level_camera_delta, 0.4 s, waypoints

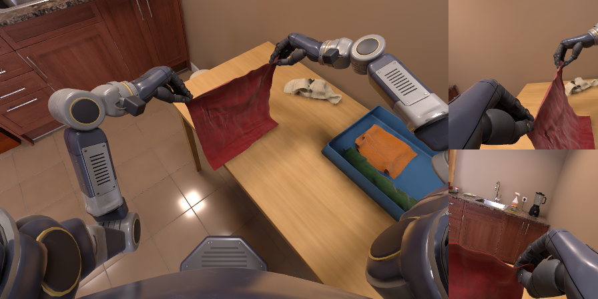R 158 399 541, -59 79 18, -41 -48 77, 0, tips 14 48 121, 22 55 125, 4 54 125, -13 49 121, -27 51 109. L -99 375 370, 53 81 23, -27 42 -86, 0, tips 18 -44 125, 22 -53 126, 5 -43 124, -13 -47 122, -28 -49 110. Base. Head 0 60. Camera 1521, 0 87 50, 100 0 0

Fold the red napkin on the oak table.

R487515519502503500500t504517491i498485493m500494497r500500500l500500500 L484514523500497501500t501472486i498519492m500504497r500499500l500500500
